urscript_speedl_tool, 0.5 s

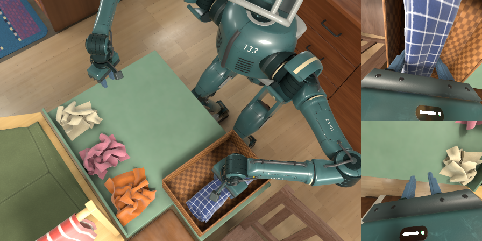R -216 1092 657, 0 100 0, -55 0 -84, 31. L 194 1135 289, 0 100 0, -61 0 79, 71. Base. Camera 1212, 4 91 42, 100 -4 0

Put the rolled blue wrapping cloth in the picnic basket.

speedl(in_tool([0.000, 0.000, 0.000, 0.00, 0.00, 0.00]), a=5) # right
rq_move(183) # right
speedl(in_tool([0.002, -0.022, 0.071, 0.00, 0.00, 0.00]), a=5) # left
rq_move(103) # left
set_base([0.000, 0.000, 0.000])
